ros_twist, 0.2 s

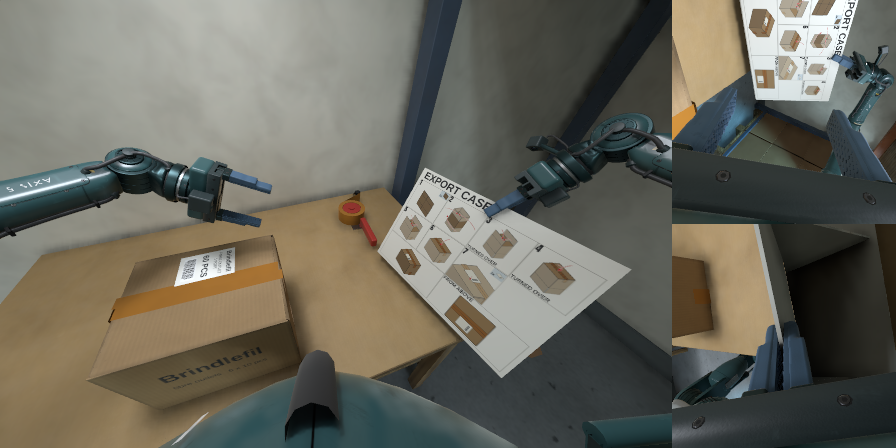R 482 -381 295, 19 54 -82, 37 -81 -45, 3. L 487 121 332, 3 -91 -42, 1 -42 91, 80. Base. Head -4 41. Camera 113 -6 601, 75 -5 -66, -7 -100 0

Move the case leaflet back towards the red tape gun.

right_twist: {linear: {x: 0.017, y: 0.183, z: 0.101}, angular: {x: -0.24, y: 0.00, z: 1.23}}
right_gripper: {position: 0.000}
left_twist: {linear: {x: 0.000, y: 0.000, z: 0.000}, angular: {x: 0.00, y: 0.00, z: 0.00}}
left_gripper: {position: 0.080}
cmd_vel: {linear: {x: 0.000, y: 0.000}, angular: {z: 0.00}}
head: {pan: 0.00, tilt: 0.00}
